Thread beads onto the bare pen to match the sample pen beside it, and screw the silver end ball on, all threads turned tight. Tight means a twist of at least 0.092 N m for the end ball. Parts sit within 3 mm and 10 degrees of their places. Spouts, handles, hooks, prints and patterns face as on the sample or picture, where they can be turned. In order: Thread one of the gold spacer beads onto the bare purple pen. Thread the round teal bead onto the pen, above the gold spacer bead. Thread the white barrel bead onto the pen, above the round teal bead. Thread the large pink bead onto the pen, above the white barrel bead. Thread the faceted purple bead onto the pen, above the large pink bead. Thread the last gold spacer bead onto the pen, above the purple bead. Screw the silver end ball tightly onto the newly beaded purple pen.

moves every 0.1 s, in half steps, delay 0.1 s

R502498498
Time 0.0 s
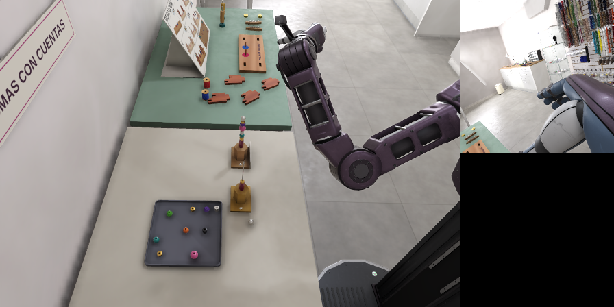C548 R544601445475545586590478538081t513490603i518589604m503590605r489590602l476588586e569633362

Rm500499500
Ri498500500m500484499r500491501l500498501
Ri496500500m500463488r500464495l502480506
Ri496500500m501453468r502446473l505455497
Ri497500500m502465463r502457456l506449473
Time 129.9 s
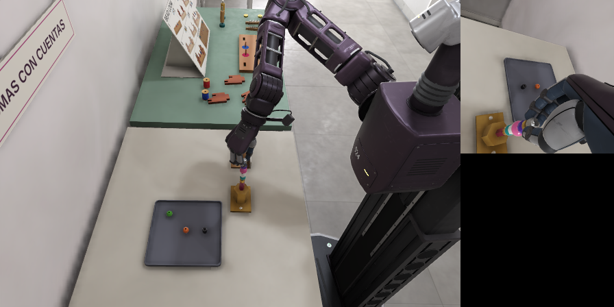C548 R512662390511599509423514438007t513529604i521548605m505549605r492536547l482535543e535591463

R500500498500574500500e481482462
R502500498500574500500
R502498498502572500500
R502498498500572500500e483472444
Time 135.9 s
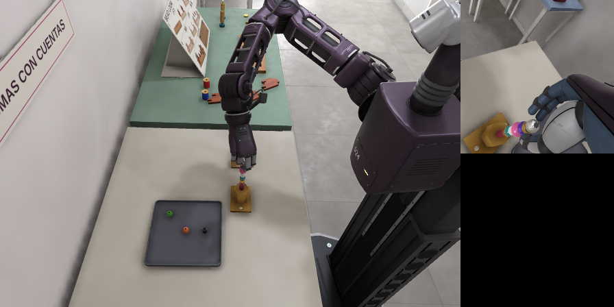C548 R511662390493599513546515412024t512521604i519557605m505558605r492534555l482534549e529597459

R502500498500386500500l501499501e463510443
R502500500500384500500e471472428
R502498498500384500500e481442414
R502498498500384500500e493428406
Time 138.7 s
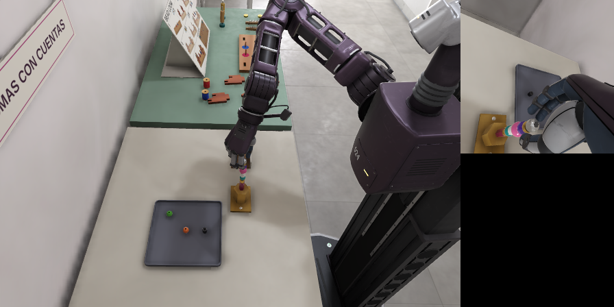C548 R511662390507599512452514413024t512521604i520557605m505558605r492534556l482533550e536595466

R502500498
hold
hold
R500502500502500502500t500504500i500494500m500495500
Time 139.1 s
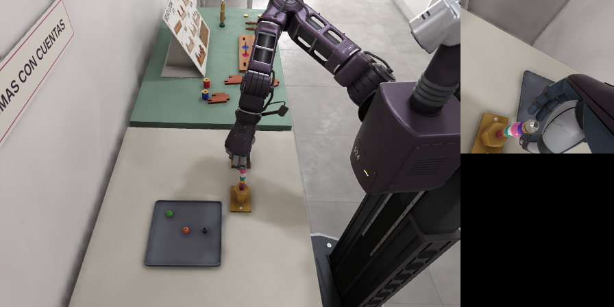C548 R511662390506599512459514410024t512521604i520557605m505558605r492534556l482533550e536595467

hold
R500502500502500500500i500494500m500495500
Rt500503501i500494500m500495500
Rt500503501i500494500m500495500
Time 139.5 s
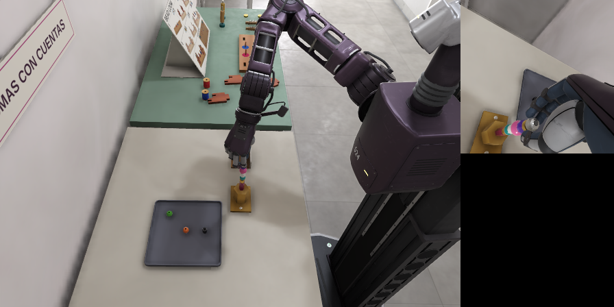C548 R511662390506599513459514410013t512525604i520551606m505552605r492534556l482533550e536595467

Rt500504500i499494500m500495500
Rt500501499i499499499m500494499
Rt501508498i499496498m500497498
Rt502517495i498492497m500494497r500500498l500500498
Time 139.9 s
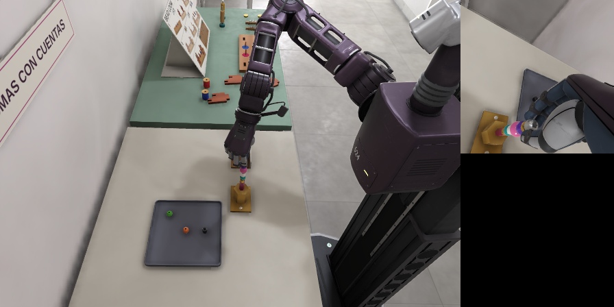C548 R511662390506599513459514410010t512526605i520548606m505548606r492534556l482533550e536595466

Rt502519494i498491497m500494496
R504500498i498490496r500500497
Rt501516494i498490496m499493496l501500498
R504498498r500500498
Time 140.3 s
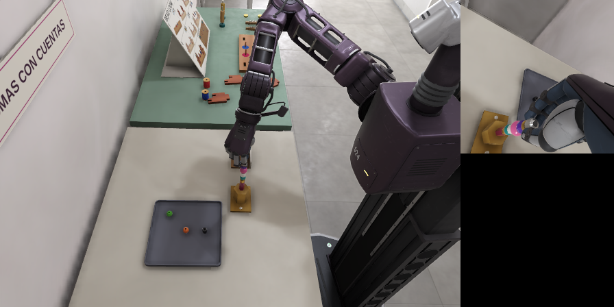C548 R511662390506599513459514410008t513528605i521548606m506548605r492534553l482533548e536595467

Rr500500498l501501498
hold
Rr500500498l500500498
hold
R502498498500504500500r500500498l500500498
R502498498500510500500
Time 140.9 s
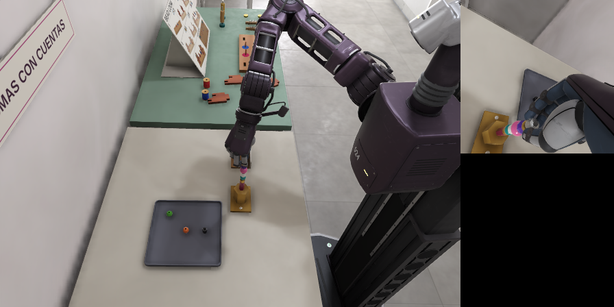C548 R511662390506599513459514410007t512528604i521548606m505548605r492533550l483533545e536595467

R502498498500516500500e502488496
R502498498500524500500r500501499l500501499
R502500498500532500500
R502500498500538500500
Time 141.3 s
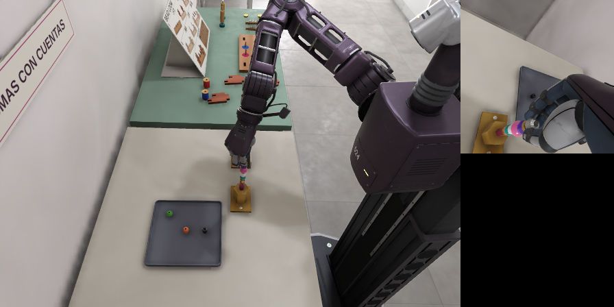C548 R512662390508599512447514416007t511528604i520547606m505549605r492534548l482534543e536593466

R502500498500540500500
R500500498500542500500t505515495r499501499l500501500
R500500498500542500500
R502498498502540500500
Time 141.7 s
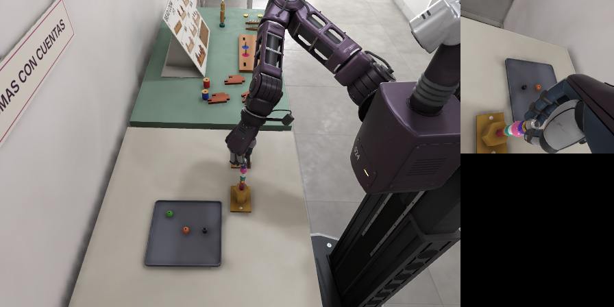C548 R511662390511599509426514434007t510528604i520547605m505549605r492535548l482535543e535592464

R502498498502540500500
R502498498500540500500e492488482
R502500500500542500500
R502500500500542500500t506516495m500492497r500501499
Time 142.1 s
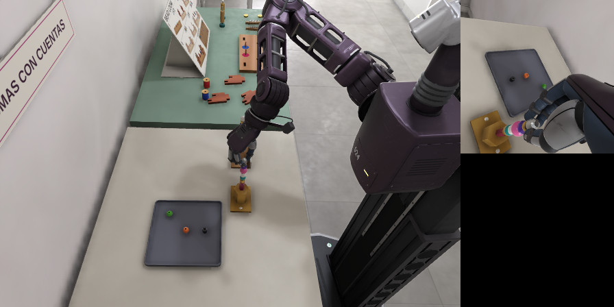C548 R511662390513599506411514457007t510528604i520547605m505549605r491535547l482535543e533591460

R502498498500540500500
R502498498500540500500
R502500498502540500500t506517494i497490496m499491496
R502500498502540500500m499490495
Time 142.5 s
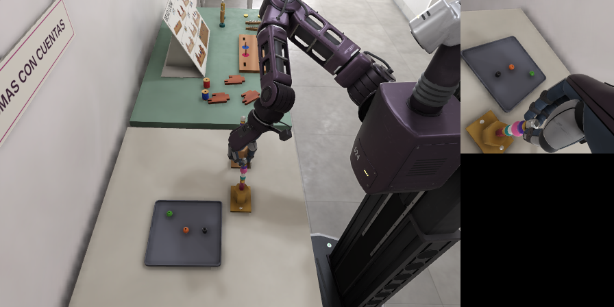C548 R511662390514599502402514484007t511528604i520547605m505549605r491536547l482535543e531589456

R502500498500540500500e491478466
R502500500500542500500e497464460
R502498500500542500500t506518493e501460456
R502498498500540500500e501462454
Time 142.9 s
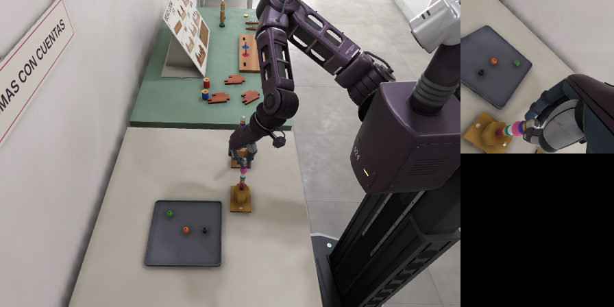C548 R511662390514599498402514512007t511528604i520547605m504549605r491536547l482535543e529584448

R502498500500540500500
R502498500500540500500e503470456
R502500500502540500500t506519493i498489496e505470454
R504498498502540500500t506520492i498488495m500490495e503474456
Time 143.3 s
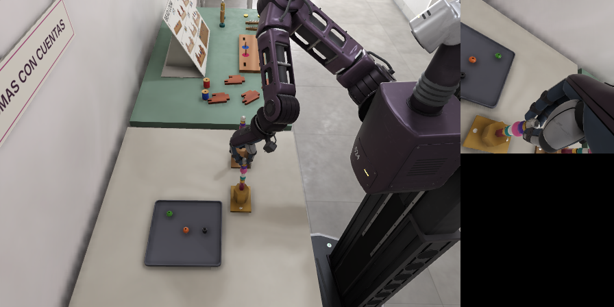C548 R511662390513599494409514538007t511528604i520547605m504549605r491536547l482535543e530577439

R504498498500540500500t506521491m500489495e505474456
R502500500500540500500
R502500500500540500500t507522491e503488466
R504498498500542498500
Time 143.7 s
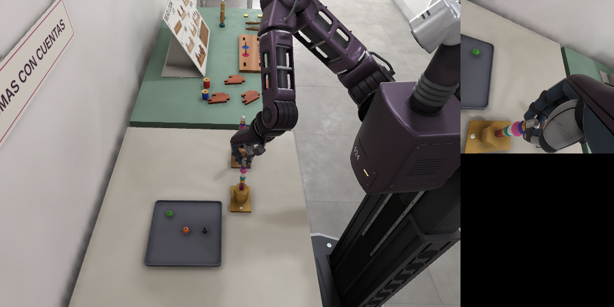C548 R511662390511599491423514562006t511529604i521546605m505549605r491536547l482535543e530574432

R502498498500542500500e502490470
R502500498500540500500e507484464
R502498498500540500500
R504498498500540500500
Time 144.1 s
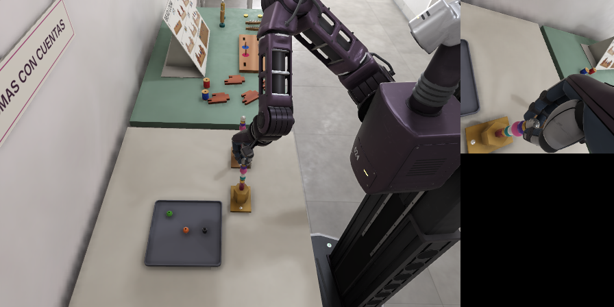C548 R511662390508599488443514581006t511529604i521546605m505549605r491536547l482535543e531572425

R504500500500540500500
R504500500500540500500e496500484
R504498500500540500500
R504498498500540500500
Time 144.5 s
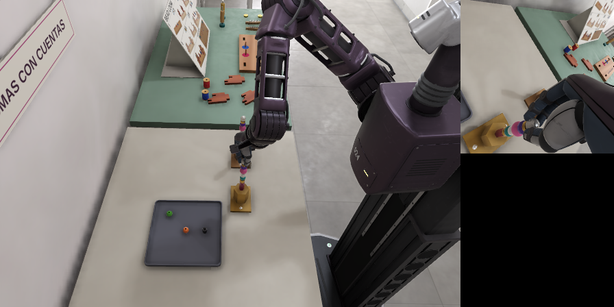C548 R511662390505599487468514594007t511529604i521546605m505549605r491536547l482535543e530572422

R502500498500540500500
R502500500500540500500
R504498500500540500500t509522491i497488495
R504498498500540500500
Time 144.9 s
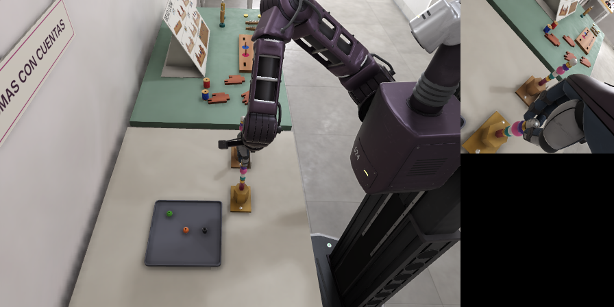C548 R511662390501599486496514599006t511529604i521546605m505548605r491536547l482535543e529573421

R502498498500542500500
R502498500500542500500e498502496
R502498500500540500500
R502498498500540500500
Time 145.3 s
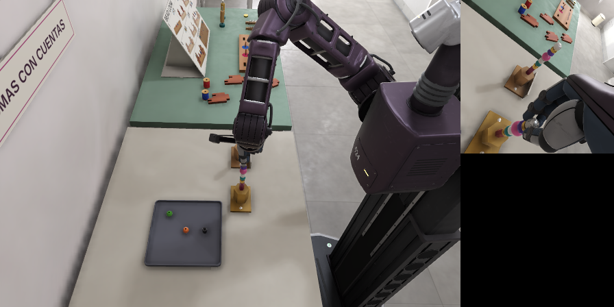C548 R511662390497599486524514596006t511528604i522545605m505548605r491536547l482535543e528574420

R502498500500540500500
R502500500500540500500
R504500498500540500500
R504500498498540500500
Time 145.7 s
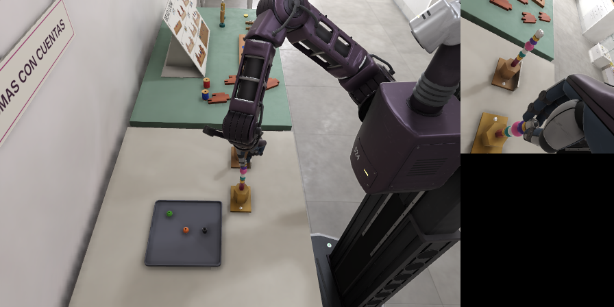C548 R511662390493599488549514586006t511529604i522544605m505549605r491536547l482535543e527576420

R502498500498532500500t511523490m499488494
hold
hold
Ri495489495m500490495
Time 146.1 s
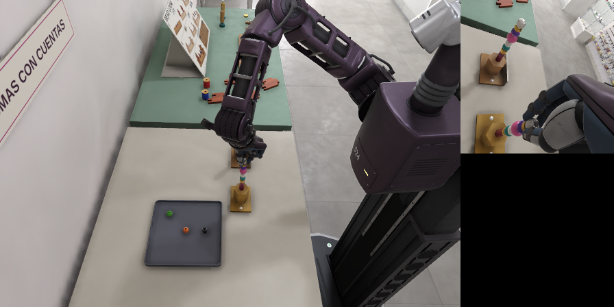C548 R511662390492599489563514576005t512529604i522545605m504547605r491536547l482535543e527576422

hold
R502498500500502500500
R502498498502506502500
R502498498502512502500
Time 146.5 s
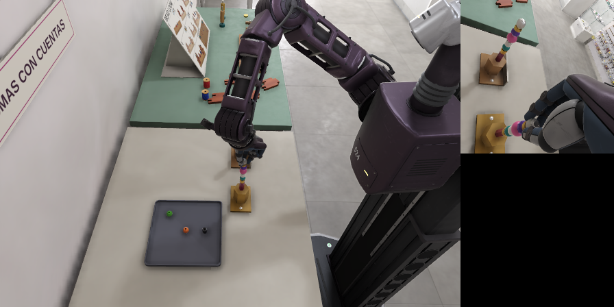C548 R511662390491599489564514576006t513528604i520546606m504547605r491536547l482535543e527576421

R502498498500522500500t508522491
R502498500500532500500
R502498500500538500500
R502498498500540500500
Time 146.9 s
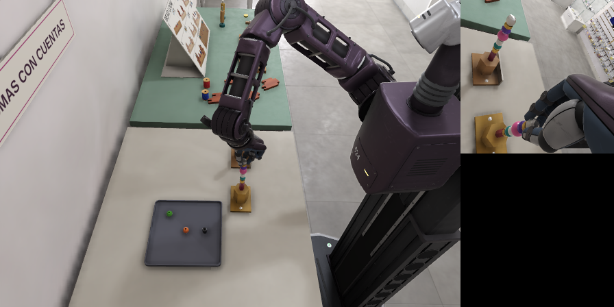C548 R511662390489599491576514564006t512528604i520546605m504548605r491536547l482535543e526577423

R504498498500542500500
R504500498500540500500
R502500498500530500500
R502498498500522502500
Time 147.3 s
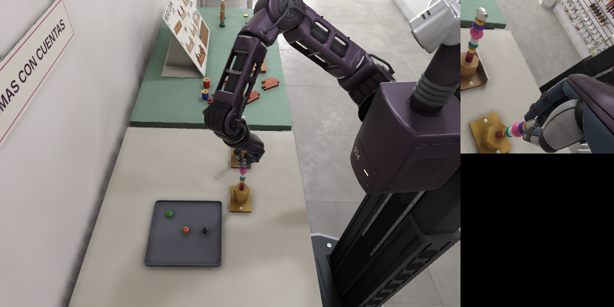C548 R511662390488599494590514541006t511528604i519546605m504548605r491536547l482535543e526578425

R502498498500516502500
R502498498500514500500
R502498500500514500500
R502498500500516500500
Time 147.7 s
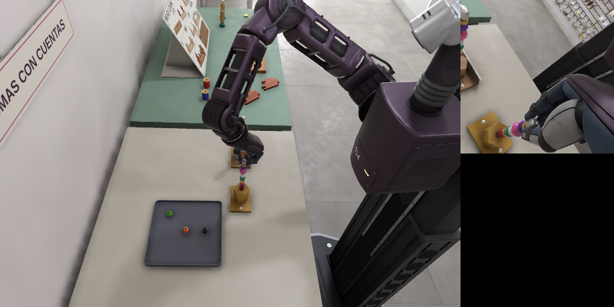C548 R511662390487599496594514531006t514528604i520547606m504547605r491536547l482535543e526578426

R502498498500524500500
R502498498500534500500e500506522
R502498500500540500500t506522491m500491496e499512532
R502498500500542500500e497516538
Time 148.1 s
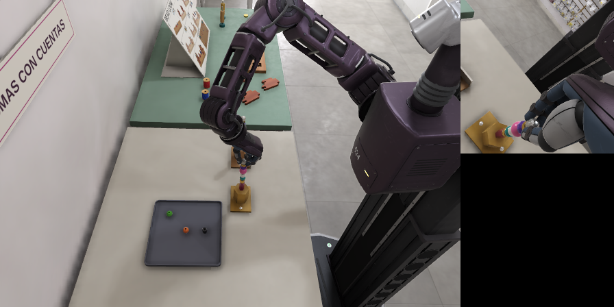C548 R511662390486599498598514513006t514528604i519547606m504547605r491536547l482535543e526579429

R502500498500542500500e499516540
R502500498500542502500e499518540
R502500498500542502500e499522544
R502498500500542500500e499526546
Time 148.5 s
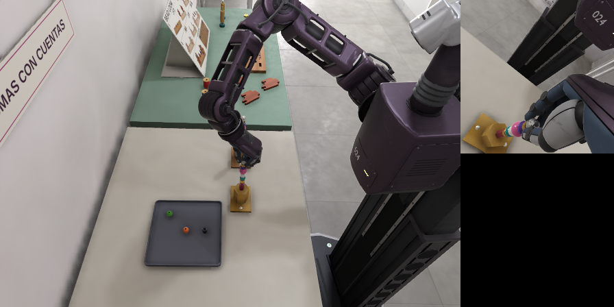C548 R511662390486599502598514484006t513528604i519547606m503547605r491536547l482535543e526583437

R502498500500540500500e501528546
R502498498500540500500e503528546
R502498498500542500500e503530546
R500498498500542500500e505526542
